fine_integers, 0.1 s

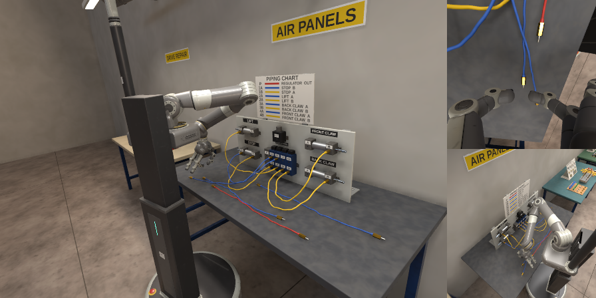R 332 96 108, 4 8 -100, -98 18 -3, 24, tips 0 -25 158, 30 124 157, 0 23 160, -30 125 157. Base. Camera -700 -995 701, 71 63 -31, 64 -77 -10
33153,9577,10785,-19576,23470,577,2403,0,-2479,15796,3034,12436,15736,0,2254,15991,-3034,12480,15678,0,0,0

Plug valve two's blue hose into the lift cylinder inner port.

31181,14174,9574,-21451,22424,227,2393,0,-2558,15841,3034,12460,15723,0,2247,15999,-3034,12452,15721,-5,0,1
